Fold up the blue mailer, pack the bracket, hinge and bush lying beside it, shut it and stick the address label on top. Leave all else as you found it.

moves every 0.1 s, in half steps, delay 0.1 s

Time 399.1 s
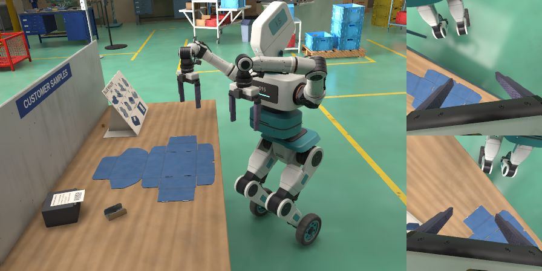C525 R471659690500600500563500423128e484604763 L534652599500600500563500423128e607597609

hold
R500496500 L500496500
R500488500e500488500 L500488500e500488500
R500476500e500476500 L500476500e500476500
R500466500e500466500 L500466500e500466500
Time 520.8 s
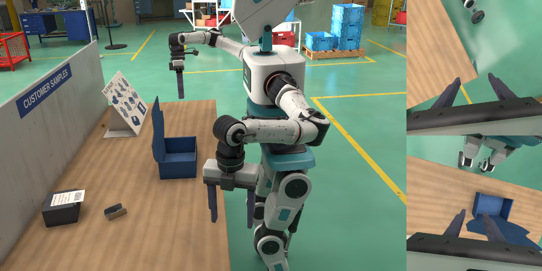C525 R464636653502597475505475403052e506583731 L510649437500600502596500472084e569603479

L498498496
hold
L498500500498500500500
hold
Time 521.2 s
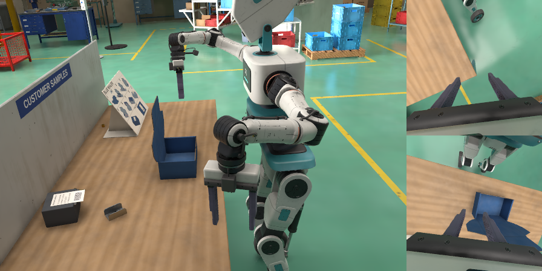C525 R464636653502597475505475403052e506583731 L511648436500600501596500472084e567602479

hold
R502498498
hold
hold
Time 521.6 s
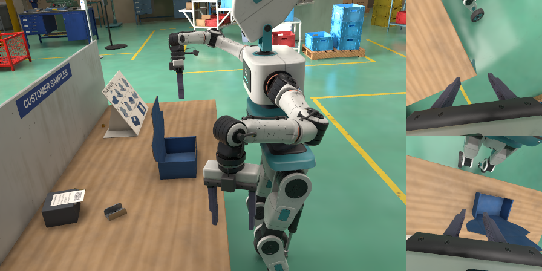C525 R465636653502597475505475403052e506583731 L510649436501600500596500472084e568602479

hold
B500500496
B501500485
B502500469
R500502504 L496498502 B503500454
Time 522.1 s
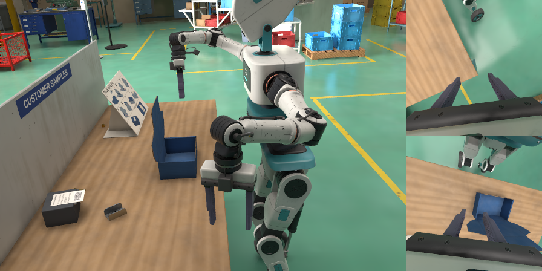C525 R465636654501597475503475403052e508583732 L507649437500600500596500470084e565602479

B504500443
R500500502 L498500502 B504500435
B504500432
L500500502 B505499433
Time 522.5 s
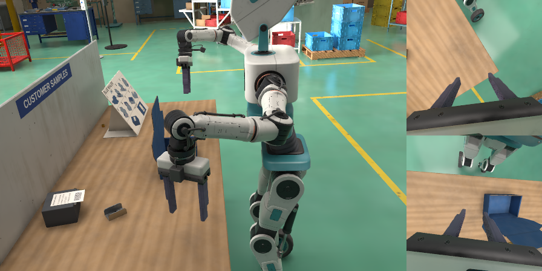C525 R471636673497597475487475404052e526583742 L476649451501600500589500455084e540602483

B504499438
B503500446
B503500458
L502500496 B502500474
